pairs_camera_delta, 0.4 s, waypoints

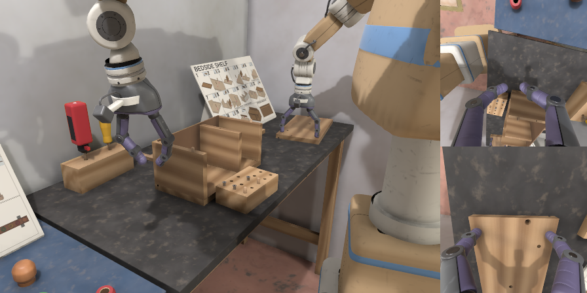R 295 -56 1274, 0 93 37, -89 -17 43, 114, tips 0 -65 146, 0 65 146. L -126 21 615, 13 86 50, -94 -6 35, 20, tips 0 19 146, 0 -18 147. Base. Camera 430, 0 -93 -36

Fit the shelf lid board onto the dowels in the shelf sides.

R: position x=-18 y=+19 z=-24 rotation rx=-0.6 ry=-1.1 rz=+0.1 grip=-7 thumb thumb_x=+0 thumb_y=+5 thumb_z=+1 index index_x=+0 index_y=-5 index_z=+3 | L: position x=+0 y=+0 z=+0 grip=-1 thumb thumb_x=+0 thumb_y=+0 thumb_z=+0 index index_x=+0 index_y=+0 index_z=+0 | base forward=+0 left=+0 turn_left=+0.0
